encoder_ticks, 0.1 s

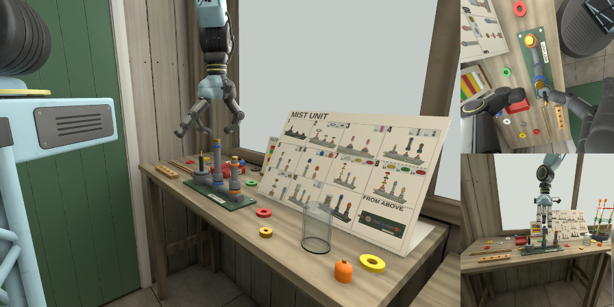R joints 59 29 40 128 -33 34 -120, 510 -203 200, 0 1 -100, -59 81 1, 41, tips 0 -33 158, 30 121 160, 0 31 160, -30 120 161. Torso joints 544. Camera -216 -461 312, 93 28 -23, 28 -96 -1
2714,2376,2501,3505,1675,2431,678,41,0,-33,158,30,121,160,0,31,160,-30,120,161,544

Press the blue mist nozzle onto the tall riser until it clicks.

2649,2421,2465,3436,1680,2458,755,41,0,-34,159,30,124,157,0,31,160,-30,124,157,543
